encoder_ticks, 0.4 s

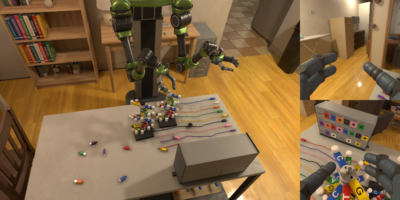R joints -14 31 120 41 -101 78, 652 -4 1053, 83 24 -50, 39 -89 22, 47, tips 0 -32 146, 12 31 147, -12 32 147. L joints 27 9 141 34 -71 69, 572 433 1097, 81 58 -3, 57 -81 -13, 44, tips 0 31 146, 12 -30 147, -12 -30 147. Torso joints 460. Base. Camera 1475 -298 1837, -68 15 -72, 19 98 2
1894,2399,3416,2516,898,2940,47,0,-32,146,12,31,147,-12,32,147,2359,2150,3650,2430,1245,2833,44,0,31,146,12,-30,147,-12,-30,147,460,0,0,2048

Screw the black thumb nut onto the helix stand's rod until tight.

1897,2426,3459,2530,845,2987,44,0,-31,146,12,30,147,-12,30,146,2160,2208,3587,2187,1154,3130,44,0,31,146,12,-29,147,-12,-30,147,460,0,0,2048
